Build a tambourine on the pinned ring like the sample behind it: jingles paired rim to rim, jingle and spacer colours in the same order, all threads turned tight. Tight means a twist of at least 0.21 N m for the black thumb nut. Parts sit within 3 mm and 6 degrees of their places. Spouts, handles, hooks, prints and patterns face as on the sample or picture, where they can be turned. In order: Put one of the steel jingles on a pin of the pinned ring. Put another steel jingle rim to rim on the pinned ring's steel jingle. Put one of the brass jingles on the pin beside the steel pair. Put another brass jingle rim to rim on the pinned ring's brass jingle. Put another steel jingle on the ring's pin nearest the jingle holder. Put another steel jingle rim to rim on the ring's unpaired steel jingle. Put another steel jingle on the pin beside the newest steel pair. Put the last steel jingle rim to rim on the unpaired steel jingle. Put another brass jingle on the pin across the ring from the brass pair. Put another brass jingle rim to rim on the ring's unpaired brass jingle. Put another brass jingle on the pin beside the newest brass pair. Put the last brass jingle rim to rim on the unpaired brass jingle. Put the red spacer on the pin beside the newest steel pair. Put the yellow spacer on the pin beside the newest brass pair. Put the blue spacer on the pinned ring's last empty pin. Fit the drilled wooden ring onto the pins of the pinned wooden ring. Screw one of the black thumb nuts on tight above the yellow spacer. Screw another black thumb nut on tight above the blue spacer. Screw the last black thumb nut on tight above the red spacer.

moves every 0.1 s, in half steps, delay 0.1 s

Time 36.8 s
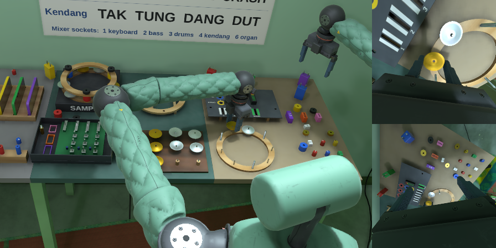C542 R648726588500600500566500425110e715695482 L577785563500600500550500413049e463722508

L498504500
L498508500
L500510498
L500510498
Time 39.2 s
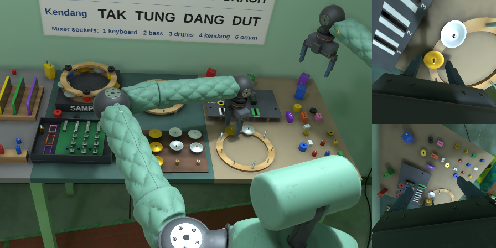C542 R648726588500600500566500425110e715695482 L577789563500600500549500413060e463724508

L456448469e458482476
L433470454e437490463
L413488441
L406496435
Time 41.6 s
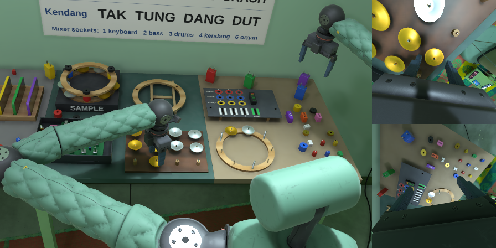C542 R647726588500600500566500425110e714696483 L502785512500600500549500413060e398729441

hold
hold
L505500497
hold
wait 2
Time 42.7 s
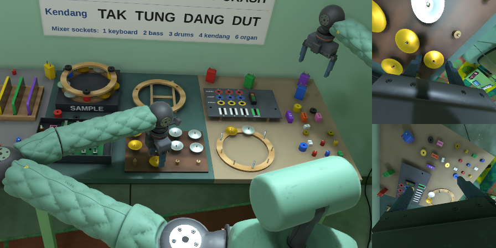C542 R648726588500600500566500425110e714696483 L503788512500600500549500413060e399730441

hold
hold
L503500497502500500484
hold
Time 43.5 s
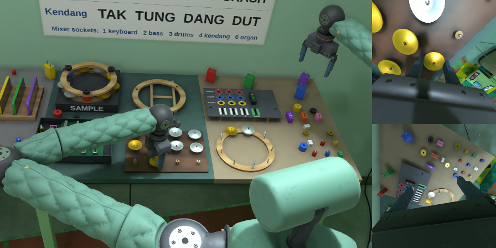C542 R648726588500600500566500425110e714696483 L503790512500600500549500413047e399730441

L507456504
L520444511
L542450524
L564470542500502500500
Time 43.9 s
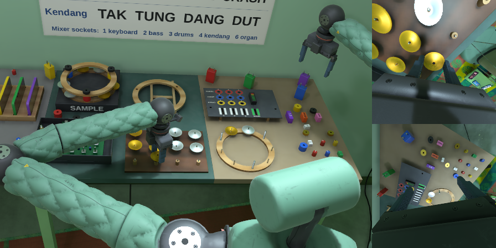C542 R648726588500600500566500425110e714696483 L504782513500600500549500413047e399728443

L582490554
L595498561500504500500e570478613
L597500561e579476611
L598498564502504500500
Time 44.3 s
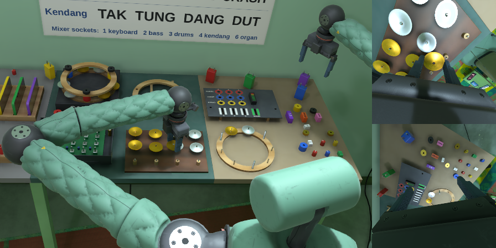C542 R648726588500600500566500425110e714696483 L520778524500600500548500412047e410724462

L595500561
L596500563500504500500
L598500564e590490589
L600500564502504499500
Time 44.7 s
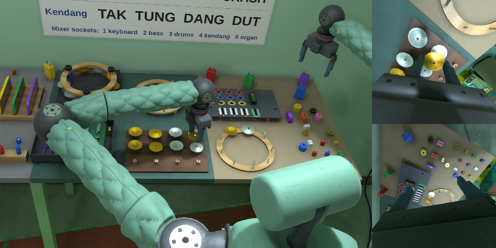C542 R647726588500600500566500425110e714695483 L540778538500600500546500411047e427721482

L596500563
L596500563502504500500
L593502560e601500569
L589504558500502500500e595500559
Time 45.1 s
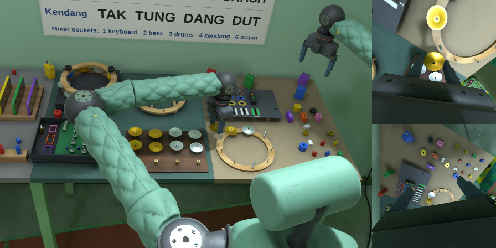C542 R648726588500600500566500425110e715695483 L560778552500600500544500410047e446720498

L571516547500502498500e578504545
L550534532e556516531
L527542516e534526520
L509538506e520528513
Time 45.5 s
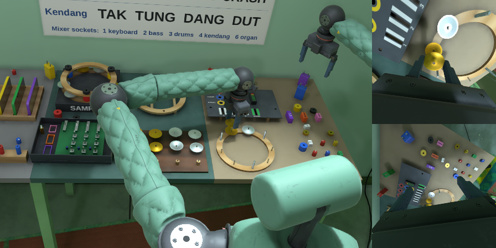C542 R648726588500600500566500425110e715695483 L576781562500600499542499409047e462720507

L502526500e509518506
L499514498
L499506498
hold
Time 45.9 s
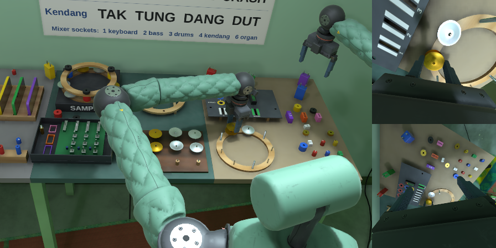C542 R648726588500600500566500425110e715695482 L577787563500600500542500409047e463723508

hold
hold
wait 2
L497502497
hold
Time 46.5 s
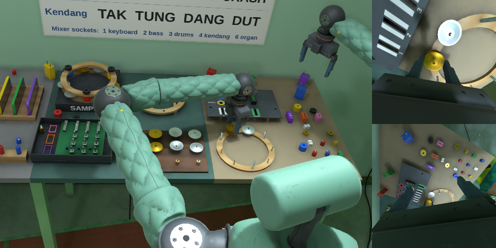C542 R648726588500600500566500425110e715695482 L577787563500600500542500409047e463723508

L499500498
hold
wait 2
L500504498
L500508498
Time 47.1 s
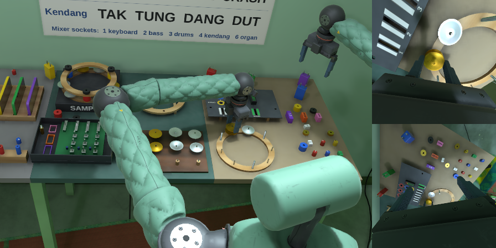C542 R648726588500600500566500425110e715695482 L577787563500600500542500409047e463723508

L500510498
L499510498
L499510498
L500512498
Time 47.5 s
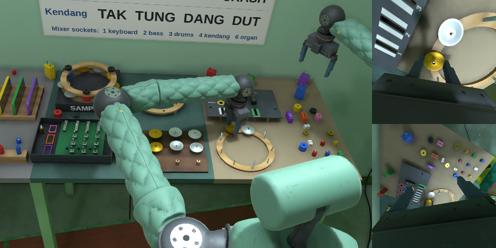C542 R648726588500600500566500425110e715695482 L577789563500600500542500409047e463724508

L500510498
L500508498502502500513
hold
L500502498500500500500
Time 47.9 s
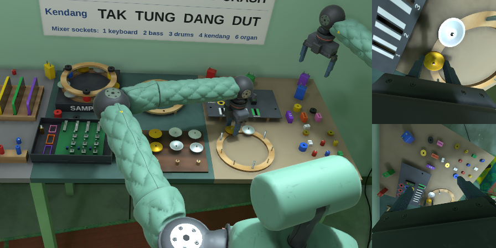C542 R648726588500600500566500425110e715695482 L577791563500600500542500409047e463725508

hold
hold
hold
L499484498
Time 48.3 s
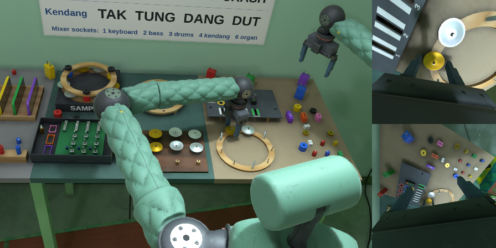C542 R648726588500600500566500425110e715695482 L577791563500600500542500409060e463725508

L499466498
L493446494500504500500
L482438488500510500500e490470491
L464450477500520500500
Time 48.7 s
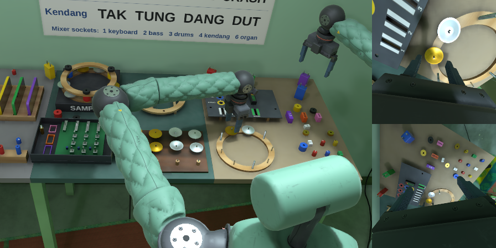C542 R648726588500600500566500425110e715695482 L576783562500600500540500408060e462723508

L446470469500528500500
L435488462500534500500
L429496461500536500500
L429500459500538500500
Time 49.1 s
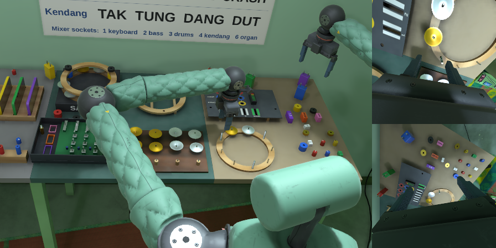C542 R648726588500600500566500425110e715696483 L565777556500600500520500402060e452719502

L429502459500538500500e442506460
L429500459500538500500
L431500460500538502500
L431502460500538502500
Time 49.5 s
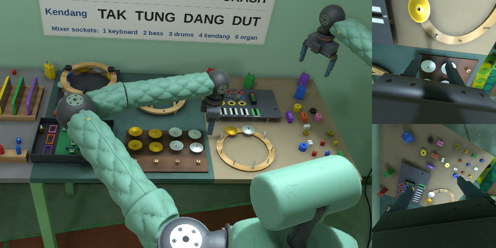C542 R648726588500600500566500425110e715695482 L550777548500600501492501400060e438720492

L431500460500536500500
L429500459500538500500e448504449
L429500459500538500500
L433500460500536502500
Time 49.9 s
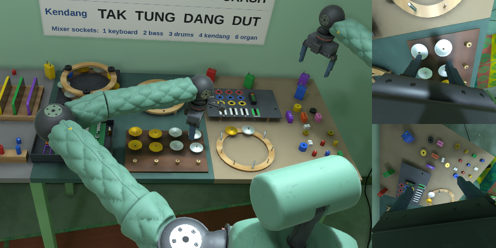C542 R647726588500600500566500425110e715695483 L535777540500600501466501406060e425722480

L433504460500536502500
L446510469500530500500
L462518479498520500500
L482524488498510500500
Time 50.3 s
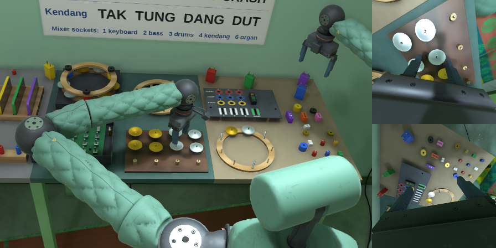C542 R648726588500600500566500425110e715695483 L522779533500600501445501417060e415725468

L497522493
L501516496
L500510498
hold
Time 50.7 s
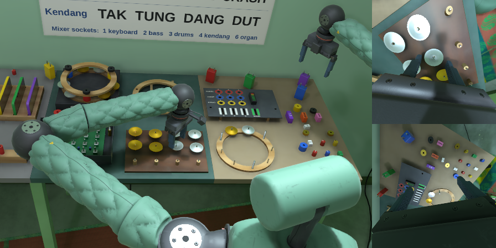C542 R648726588500600500566500425110e715696483 L521783532500600500442500418060e413727466

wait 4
L504500499
hold
hold
hold
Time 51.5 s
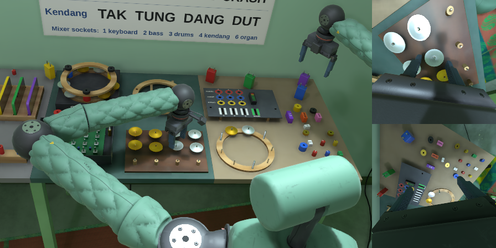C542 R648726588500600500566500425110e715695483 L521783532500600500443500418060e413727466

L501510496
L501520496
L501524496
L501522496
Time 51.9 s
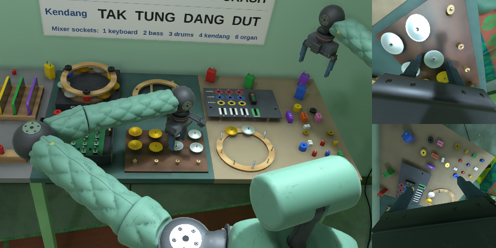C542 R648726588500600500566500425110e715695483 L521785532500600500443500418060e413728466

hold
hold
L502500499
L502500499502500500484
Le506492508
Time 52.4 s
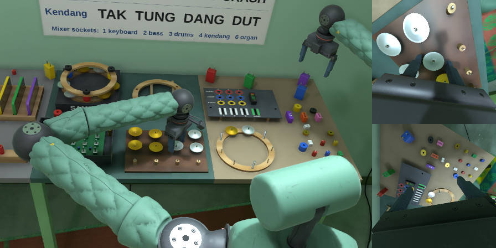C542 R648726588500600500566500425110e715695483 L521788532500600500443500418060e413729466

L500500498
hold
L500492498
L500478498500500502492
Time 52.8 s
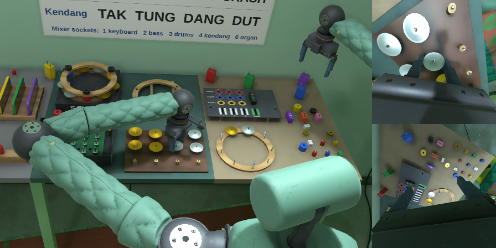C542 R648726588500600500566500425110e714696483 L521788532500600501443501418050e413728466

L507462497500502502500
L517452498500506500500
L537456498500512500500
L562474498500520500500
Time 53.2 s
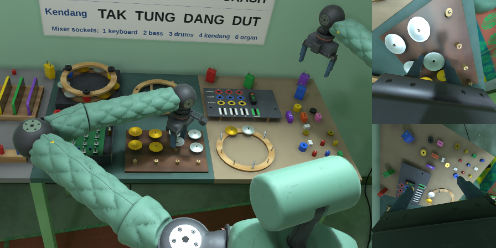C542 R648726588500600500566500425110e715696483 L522781532500600500441500419050e414726467

L586488499500528500500e558486569
L601498499500534500500e570488578
L605500498500536500500e573488576
L605500498500536500500
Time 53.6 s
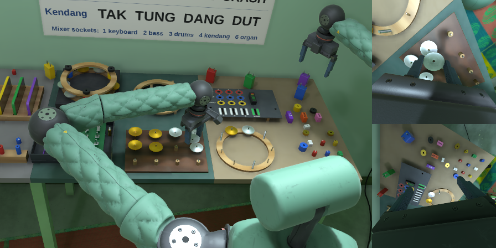C542 R648726588500600500566500425110e714696483 L538777532500600500427500432050e424722479

L599500498500534500500
L591506496500530498500
L568518497500522498500
L544532498500516500500
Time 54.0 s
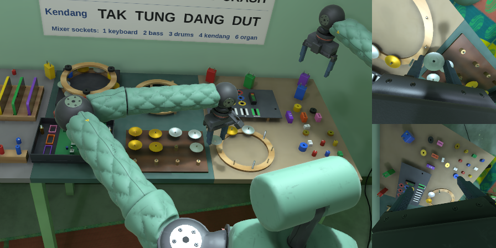C542 R648726588500600500566500425110e714696483 L559778532500600500413500451050e439722493

L523538497e524514520
L509532498
L502520499
L500512498
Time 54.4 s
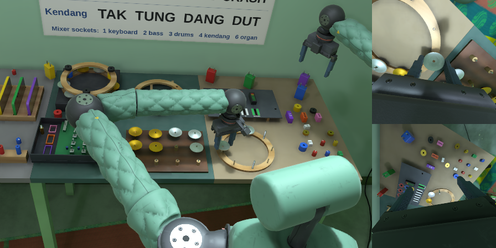C542 R648726588500600500566500425110e715695483 L565784532500600500409499458050e444724497

hold
hold
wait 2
L499502498
L496502499
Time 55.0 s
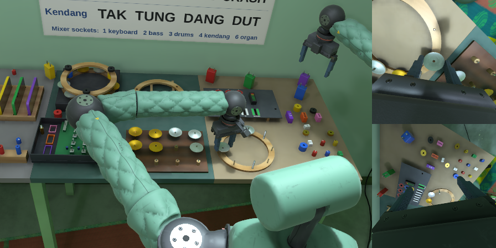C542 R648726588500600500566500425110e715696483 L565786532500600500409500458050e444725497

hold
hold
hold
L501502496
L501506496
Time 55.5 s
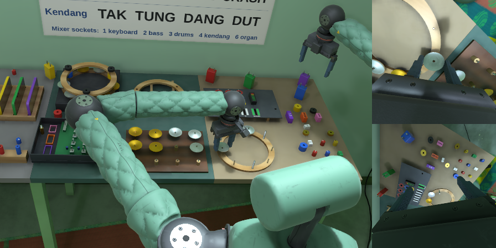C542 R648726588500600500566500425110e715696483 L565786532500600500409500458050e444725497

L501510496
L500512498
L500512498
L500510498
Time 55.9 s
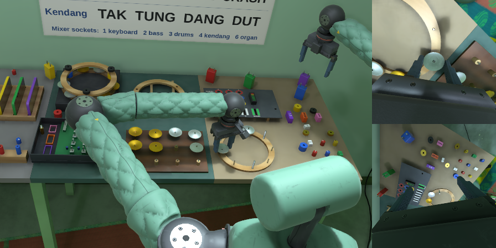C542 R648726588500600500566500425110e715696483 L565788532500600500409500458050e444726497

L500510498
L500512498
L500512498
L500510498
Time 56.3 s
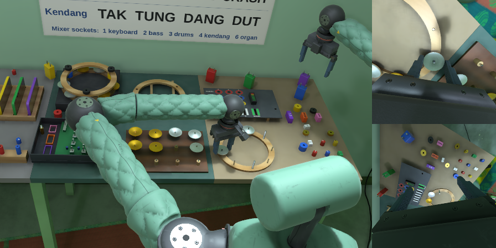C542 R648726588500600500566500425110e715696483 L565790532500600500409500458050e444727497

L500510498
L500510498
L500510498500502500510
hold
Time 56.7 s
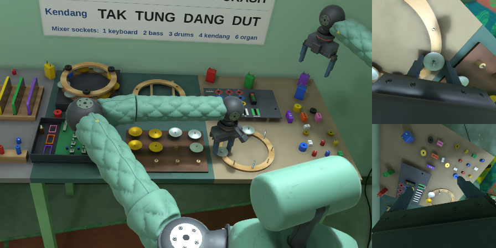C542 R648726588500600500566500425110e715696483 L565792532500600500409500458050e444728497

hold
L500500498
hold
hold
L500484498
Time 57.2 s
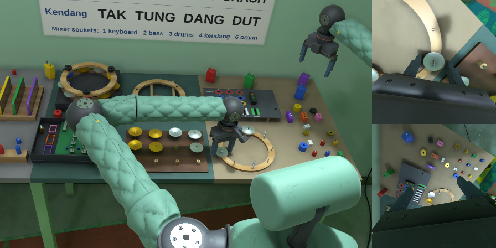C542 R648726588500600500566500425110e715696483 L565792532500600500409500459060e444728497

L499466498e500482500
L492446498e495470495
L480434499
L455448500500504500500
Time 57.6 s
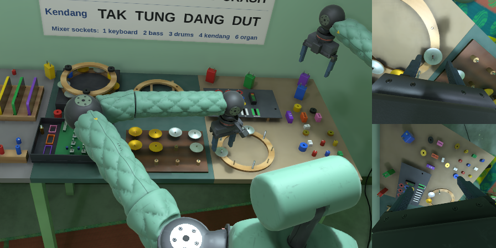C542 R648726588500600500566500425110e715696483 L563784532500600500409500459060e443724496

L430466502500508500500
L413490503500510500500
L411500504500510500500e438504447
L432516503500506500500e458510461
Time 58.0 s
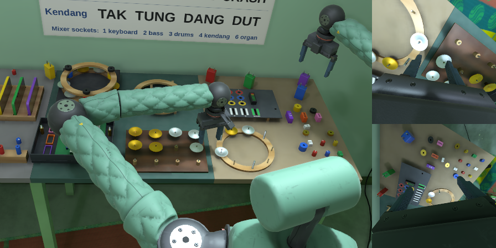C542 R648726588500600500566500425110e714696483 L548778532500600500407500464060e433723488

L454528502500504500500e473512475
L479534501e493518494
L494526501
L502516499
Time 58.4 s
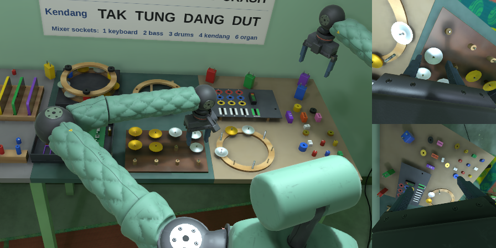C542 R648726588500600500566500425110e715695483 L540783533500600500406500466060e425725481

L501510496
hold
hold
L502500499
hold
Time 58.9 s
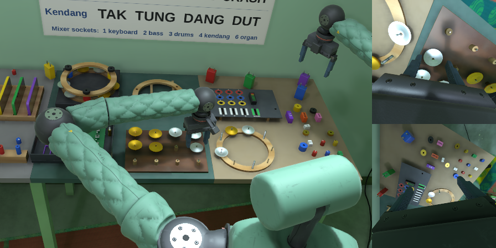C542 R648726588500600500566500425110e715695483 L540785533500600500406500466060e425726481

hold
hold
L502500499
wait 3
L503512497
L501522496
L500526498
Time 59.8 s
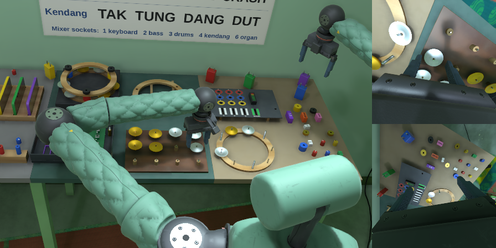C542 R648726588500600500566500425110e715695483 L540786533500600500406500466060e425727481

L500520498
hold
L500504498
L500502498502500500484
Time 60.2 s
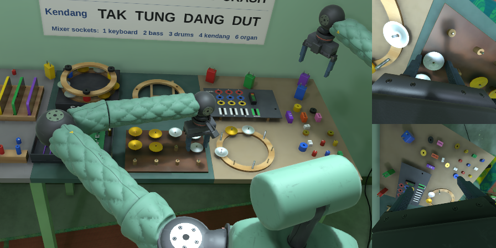C542 R648726588500600500566500425110e715695483 L540790533500600500406500466060e425728481

hold
hold
hold
L502496499
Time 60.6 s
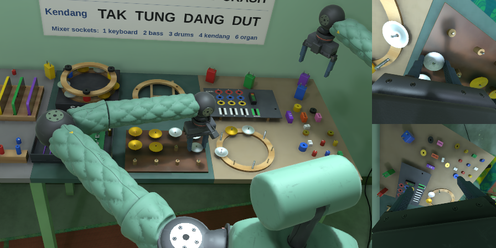C542 R648726588500600500566500425110e715695483 L540790533500600500406500466048e425729481

L502484499500500500494
L503468497
L511452496
L528444496e526472522
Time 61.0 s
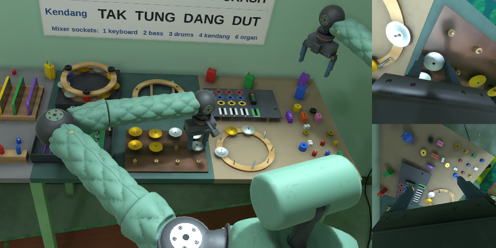C542 R648726588500600500566500425110e715695483 L540787533500600500406500466048e425727481

L557456495e546474541
L579478494e561482555
L590498494
L586510493
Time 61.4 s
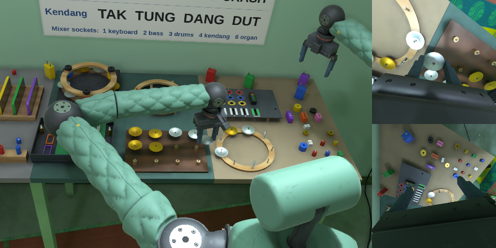C542 R648726588500600500566500425110e715696483 L550778532500600500406500466048e432722487

L561528494
L538542494
L517542496
L507530497
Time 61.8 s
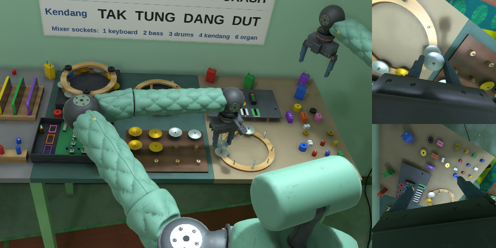C542 R648726588500600500566500425110e714696483 L564783532500600500406500466048e443724496

L500518498
L500510498
hold
hold
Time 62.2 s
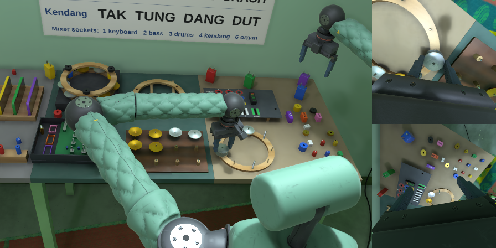C542 R648726588500600500566500425110e715695483 L565788531500600500406500466048e443727497

hold
L500502498
L500504498
L500508498e505498503
L500510498
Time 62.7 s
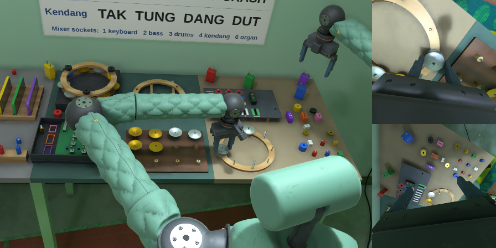C542 R648726588500600500566500425110e715696483 L565788531500600500406500466048e443727497

L500510498
L500508498
L500510498
L500510498
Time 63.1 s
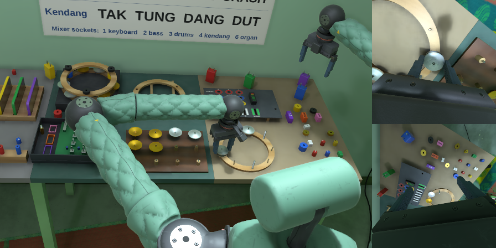C542 R648726588500600500566500425110e714696483 L565790532500600500406500466048e444727497

L500508498500500500512
hold
hold
hold
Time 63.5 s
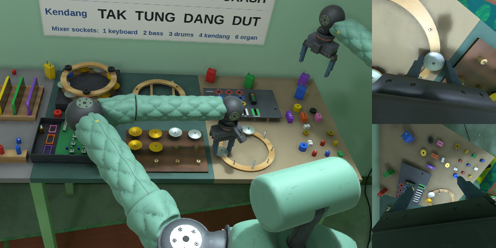C542 R648726588500600500566500425110e714696483 L565791531500600500406500466059e444727497

hold
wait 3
L500484498
L500466498
L494446501
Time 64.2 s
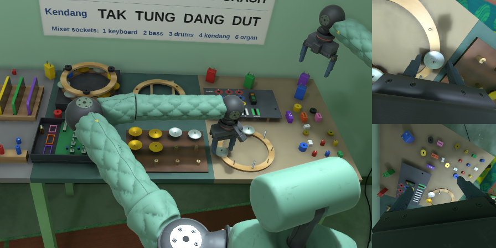C542 R648726588500600500566500425110e714696483 L565789532500600500406500466060e444727497

L480440506
L455448516
L433470525e462492469
L412488533e448498457
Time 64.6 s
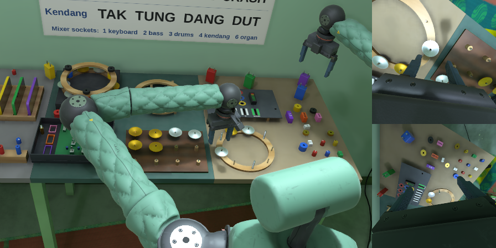C542 R648726588500600500566500425110e714696483 L558778534500600500406500466060e440723494

L403496537e449504455
L396500540e447512453
L396500540e451510454
L401502537e462510460
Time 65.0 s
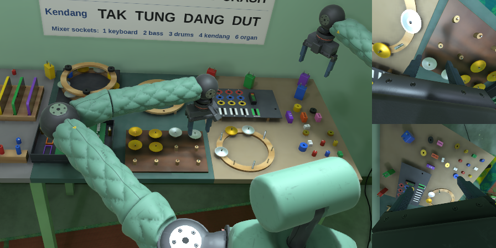C542 R648726588500600500566500425110e714696483 L538777542500600500406500466060e428723483

L412502535e469506466
L432510527e479508477
L457518517e490510490
L478524507e498516500
